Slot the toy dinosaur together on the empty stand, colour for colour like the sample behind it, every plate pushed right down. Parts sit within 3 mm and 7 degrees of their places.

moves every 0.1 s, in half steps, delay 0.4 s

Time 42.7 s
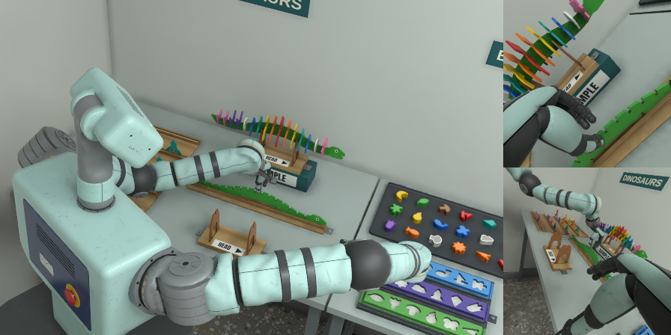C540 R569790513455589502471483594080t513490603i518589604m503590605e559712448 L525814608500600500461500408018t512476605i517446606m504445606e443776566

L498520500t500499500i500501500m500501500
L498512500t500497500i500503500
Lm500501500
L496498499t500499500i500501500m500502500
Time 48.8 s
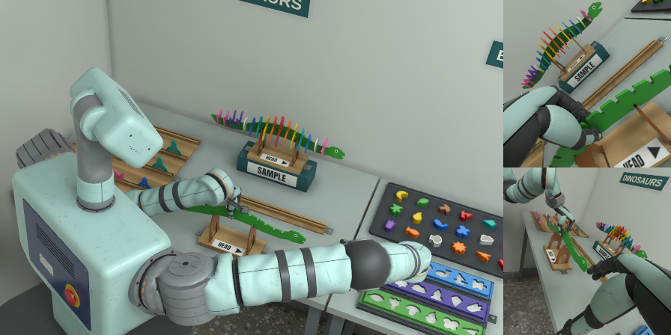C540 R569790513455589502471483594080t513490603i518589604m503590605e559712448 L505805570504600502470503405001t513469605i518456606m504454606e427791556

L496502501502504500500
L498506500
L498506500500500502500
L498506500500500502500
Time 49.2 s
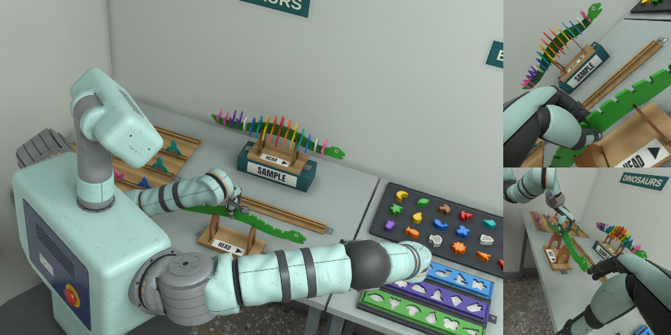C540 R569790513455589502471483594080t513490603i518589604m503590605e559712448 L505805570505600503468504405001t513468604i518456606m504454606e427791556

hold
hold
hold
L496500499504500499500
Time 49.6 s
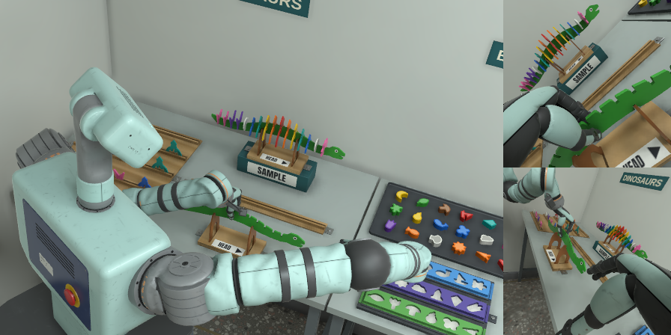C540 R569790513455589502471483594080t513490603i518589604m503590605e559712448 L505806570504600503467505406001t513468604i518456606m504454606e426791558

L496504497508500499500
L497506496506500499500
L498504498e501496508
Le501496508
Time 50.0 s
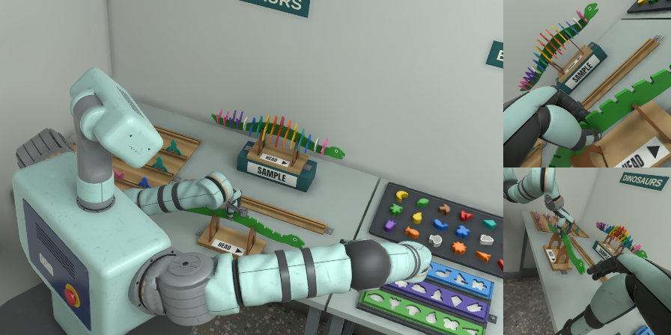C540 R569790513455589502471483594080t513490603i518589604m503590605e559712448 L505807570504600503467505406001t513468604i518456606m504454606e426791558

L498498500t501497500
Lt500499500i500501500m500501500
Lt500501500i500499500m500499500
Li500498500m500498500
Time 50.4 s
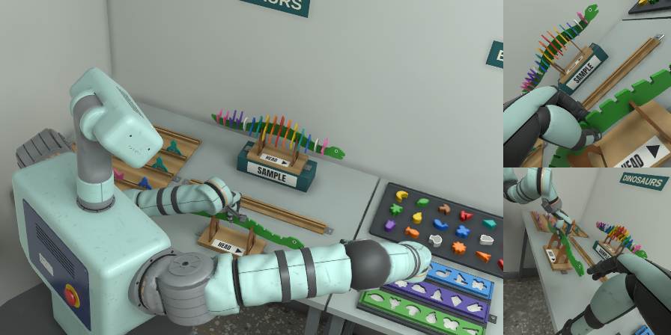C540 R569790513455589502471483594080t513490603i518589604m503590605e559712448 L505809570504600508467509406001t513468604i518456606m504454606e425791558

Lt500502500i500498500m500497500
Lt500503500i500497500m500497500
Lt500506500i500493500m500494500
Li500492500m500494500
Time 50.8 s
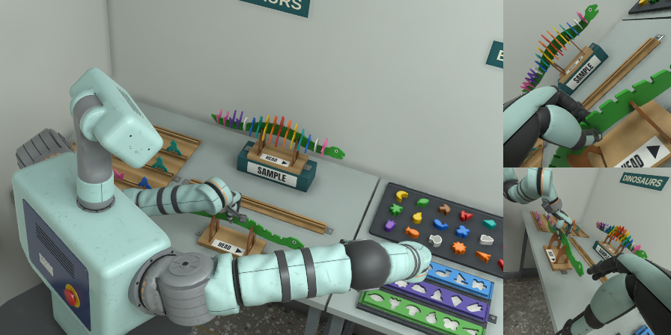C540 R569790513455589502471483594080t513490603i518589604m503590605e559712448 L505809570504600507467508406003t513469605i518455606m504453606e425790559

hold
hold
hold
hold
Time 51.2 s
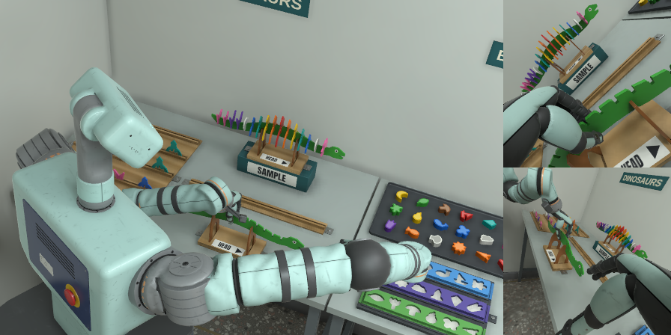C540 R569790513455589502471483594080t513490603i518589604m503590605e559712448 L505809570504600507467508406014t513474604i518449606m504448606e425790559

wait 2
L496484501
L496466501
L498448500
L498436500e530498482
L498436498e532496480
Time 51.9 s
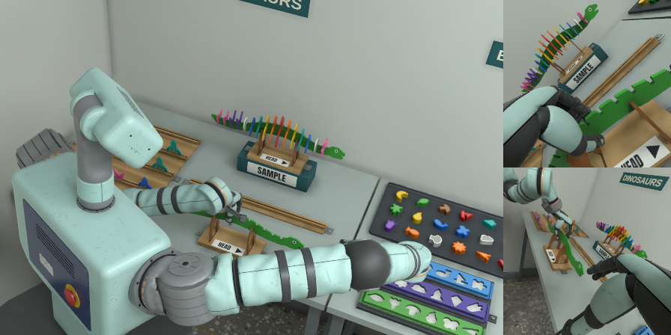C540 R569790513455589502471483594080t513490603i518589604m503590605e559712448 L505809570504600507467508406018t513476604i518445606m504445606e425790559

L498444498e531496478
L498456498502498500500e526496482
L496470501
L496484501
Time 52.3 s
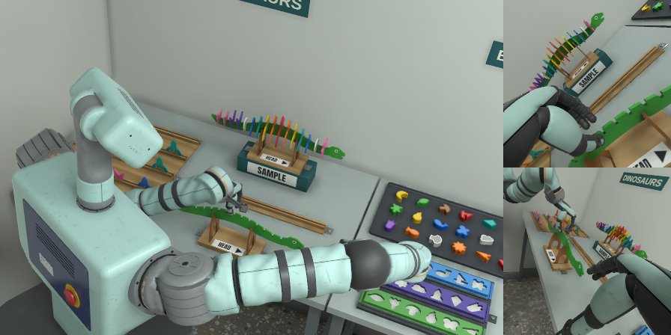C540 R569790513455589502471483594080t513490603i518589604m503590605e559712448 L505798570505600507467508406018t513476604i518445606m504445606e429791555

hold
hold
hold
Lt500504501i500495501m500503498
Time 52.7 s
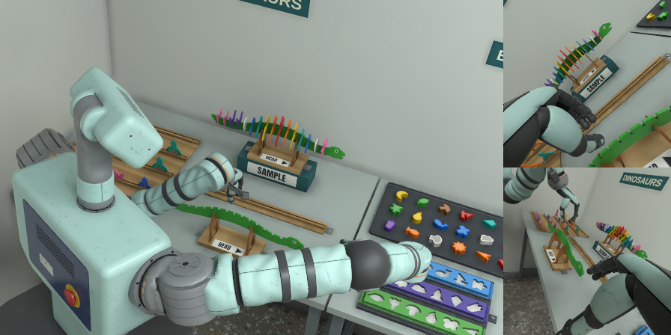C540 R569790513455589502471483594080t513490603i518589604m503590605e559712448 L505789570504600508467509406018t513476604i518445606m504445606e434790551

Lt499514502i498484502m500513488
Lt500526501i497473500m501518473
Lt500530498i496472497m502515463
Lt501523497i497480496
Li498490497
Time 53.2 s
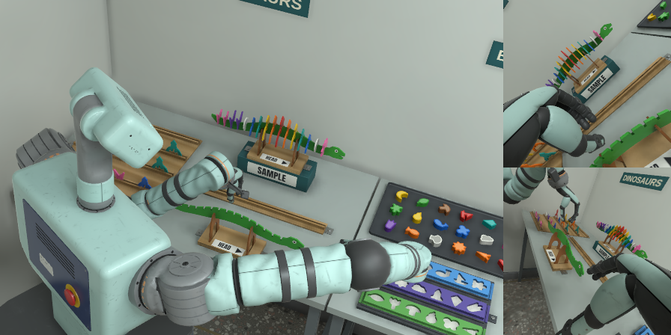C540 R569790513455589502471483594080t513490603i518589604m503590605e559712448 L505789570504600508467509406020t513477605i518443606m504447604e435790551

Lm500500495
Lm500499496
L496498503
L488506514498498502500
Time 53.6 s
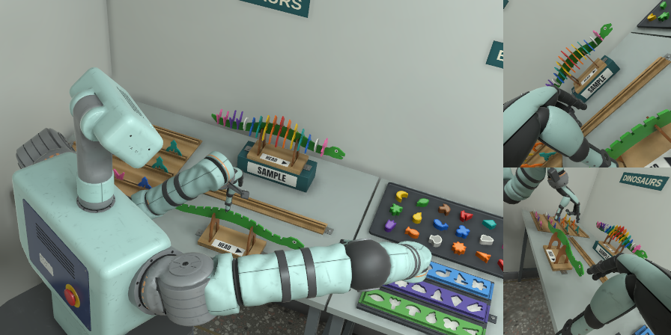C540 R569790513455589502471483594080t513490603i518589604m503590605e559712448 L505789570504600508467509406058t513509604i514412604m505465566e435790551

L464528547493494509500
L425554591486490514500e439512526
L378572631482486518500e405516533
L332578660485482520500e378512538
L287566672488480520500e356500537
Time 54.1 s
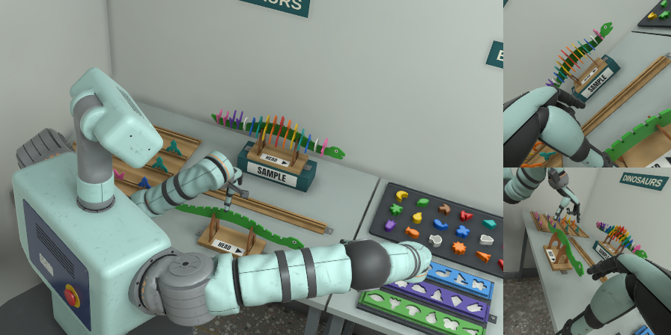C540 R569790513455589502471483594080t513490603i518589604m503590605e559712448 L504790571503600507468508406060t513510603i513411604m505464563e434791551

L257540663492486515500e340486529
L264518624490500501500e338476509
L296496578492516487500e347470488
L333468550503524479500e366462476
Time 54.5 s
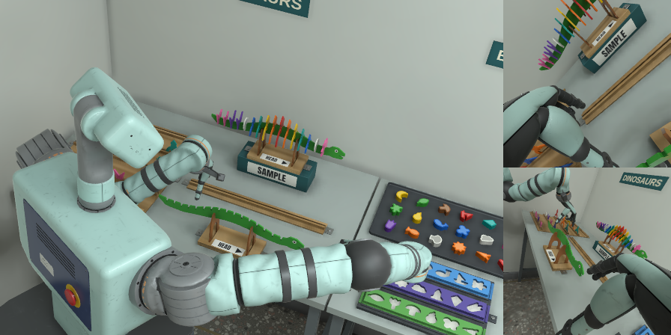C540 R569790514455589502471483594080t513490603i518589604m503590605e559712448 L472807603488599493480491402061t513510603i513411604m505464562e405793560

L368446540514524482500e390458476
L401438531519520487500e419462481
L438450520515514492500e448472487
L471472508510508497500
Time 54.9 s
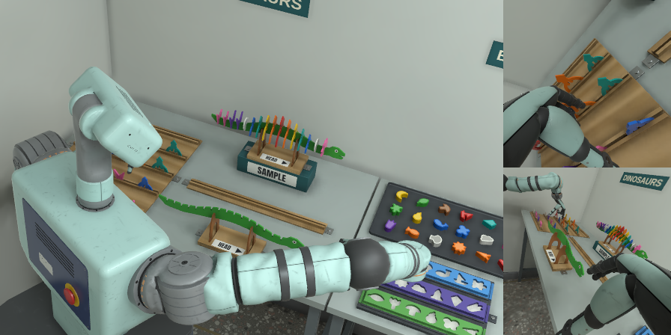C540 R568790514455589502471483594080t513490603i518589604m503590605e559712448 L429810626490599487478485404061t513510603i513411604m505464562e378789560

L490490501
hold
hold
hold
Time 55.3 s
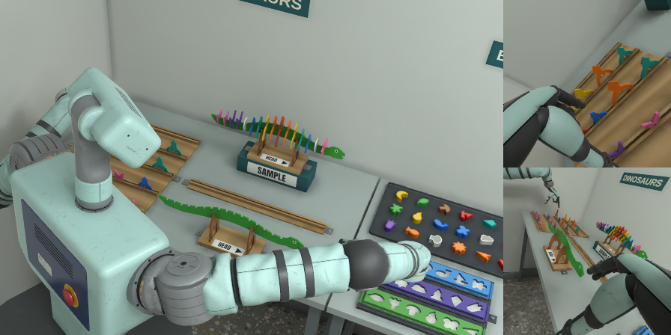C540 R568790514455589502471483594080t513490603i518589604m503590605e559713448 L407799633500600498462498407061t513510603i513411604m505464562e359781555

hold
hold
L501498496
hold
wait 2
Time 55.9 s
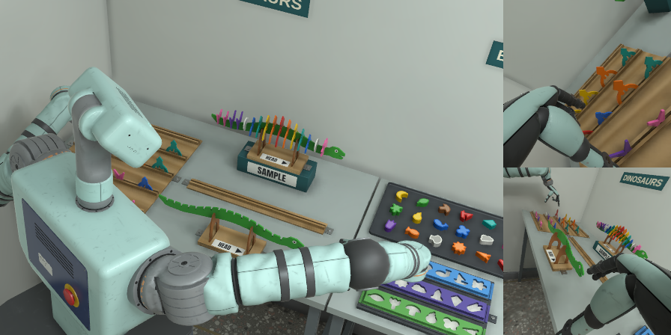C540 R569790514455589502471483594080t513490603i518589604m503590605e559712448 L405798634500600500461500408061t513510603i513411604m505464562e358780555

L486504502t500496501i500505501
L473514508t499490501i499510501
L456526516t499488501i499511501
L442536522t500487500i500513500
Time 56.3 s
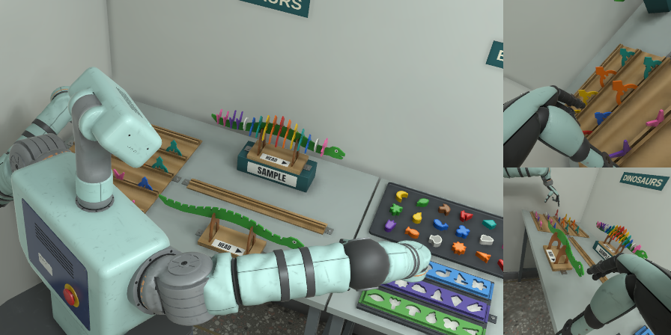C540 R569790514455589502471483594080t513490603i518589604m503590605e559712448 L406798633500600500461500408061t513510603i513411604m505464562e358780555

L433544525t500489500i500513500
L431548527t500489500i500513500
L440544522t500487500i500512500
L454536516t500489500i500512500
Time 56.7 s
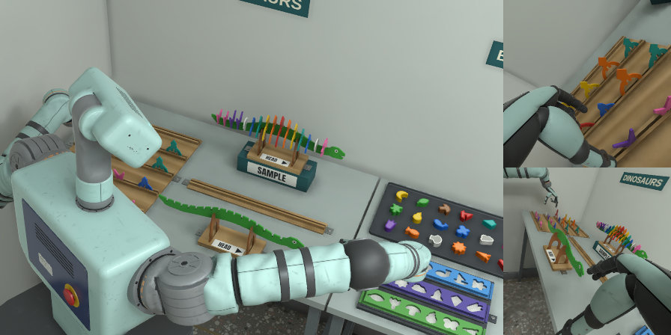C540 R569790514455589502471483594080t513490603i518589604m503590605e559712448 L398803636500600500461500408045t512500605i513422605m505464562e357781553

L471526510t500491500i500512500
L484518504t500491500i500505500
L492508501t500497500i500505500
Lt500496500i500502500
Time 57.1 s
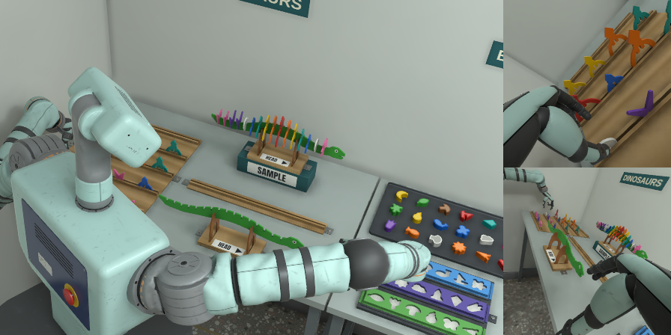C540 R568790514455589502471483594080t513490603i518589604m503590605e559712448 L385814642500600499461500408024t513486605i513437605m505464562e356780551

Lt500499499
Lt500495499i500504499m500500498
Lt500499500i500501500m499500500
Lt500497499i500504499m500500499
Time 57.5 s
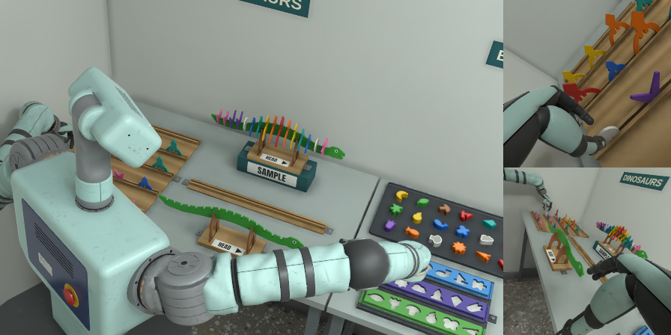C540 R569790514455589502471483594080t513490603i518589604m503590605e559713448 L381818643500600500461500408011t513478605i513445605m505464562e357781551

Lt500500501i500499500m500500501
Lt500499500
L500498498
L500502498e508508499
L500506498500498500500t500498500i500501500
L500512498
L500518498t500495499i500504499m500500498
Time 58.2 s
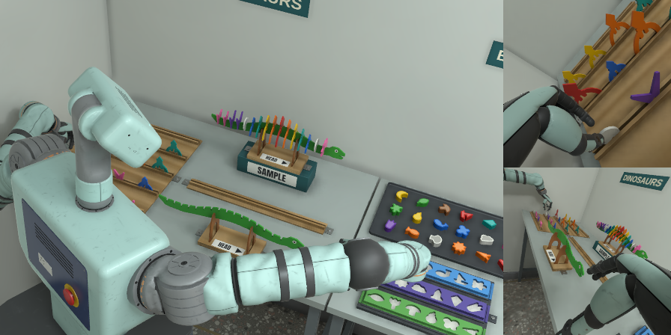C540 R569790514455589502471483594080t513490603i518589604m503590605e559712448 L381818643500600500461500408007t513475604i513448605m505464562e357781551

L500516498t500499500i500501500m499500500
L500512498t500497499i500503499m500500499
Lt500500501i500499501m500500501
Lt500499500i500501500
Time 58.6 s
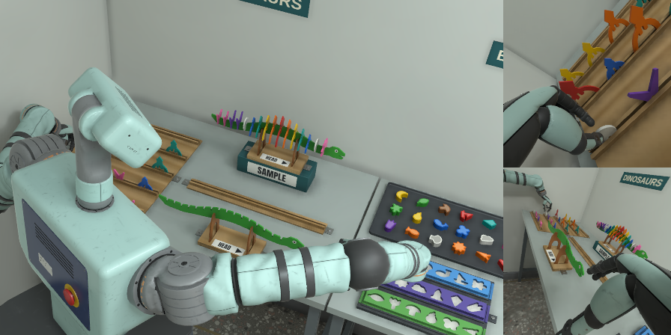C540 R569790514455589502471483594080t513490603i518589604m503590605e559713448 L381821643500600500462500407005t513473604i513448605m505464562e358782551

Lt500497499i500502499m500500499
Lt500497500i500503500m500500501
Lt500497501
L498498498i500501501m500500501
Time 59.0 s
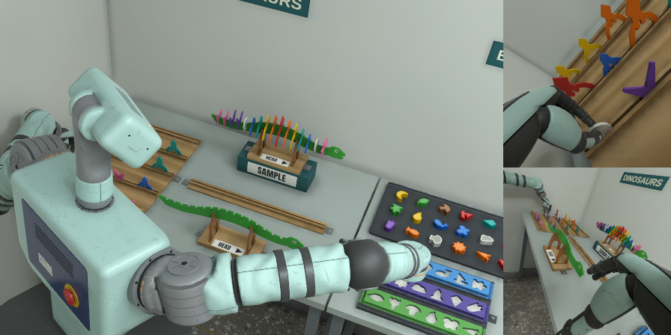C540 R569790514455589502471483594080t513490603i518589604m503590605e559713448 L382823643500600500462500407001t513471604i513450605m505464562e359783551

Lt499496500i500503500
Lt500495499i501504500
Lt500498499i500502500
Lt501495498i501504498m500500499
Lt501494498i501505498m500500497
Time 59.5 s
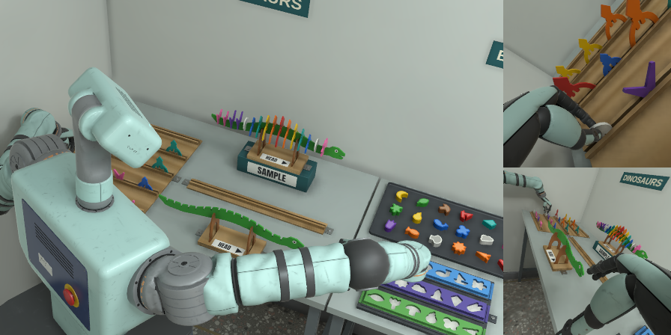C540 R569790514455589502471483594080t513490603i518589604m503590605e559713448 L381823643500600500462500408000t513468605i513452605m505464563e359783551

Lt501493498i501506498
Lm500500497
Lm500500497
hold
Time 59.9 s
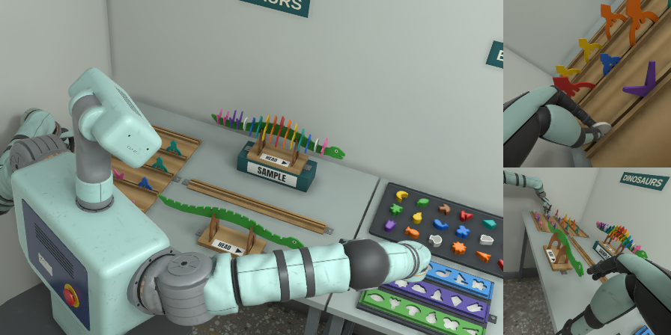C540 R569790514455589502471483594080t513490603i518589604m503590605e559713448 L381823643500600500462500407000t513467605i514453606m505464562e359783551

L500494498
L500480498m500500498
L501464496
L507454493500502500500
